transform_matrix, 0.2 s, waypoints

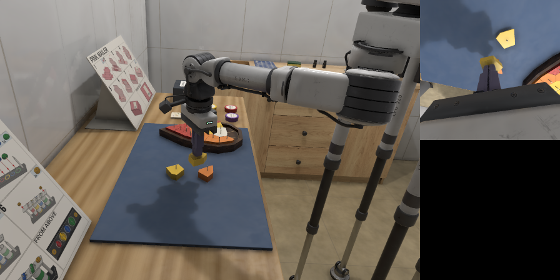R 699 -89 111, 0 0 -100, 12 -99 0, 1. Base. Camera 967 584 531, -36 -80 -47, -92 39 5
matrix: 0.993 0.118 -0.002 0.699 0.118 -0.993 -0.005 -0.089 -0.003 0.004 -1.000 0.111; gripper: 0.001
base: 0.000 0.000 0.000

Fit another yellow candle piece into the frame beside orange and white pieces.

matrix: 0.979 0.204 -0.002 0.653 0.204 -0.979 -0.005 -0.128 -0.003 0.004 -1.000 0.111; gripper: 0.000
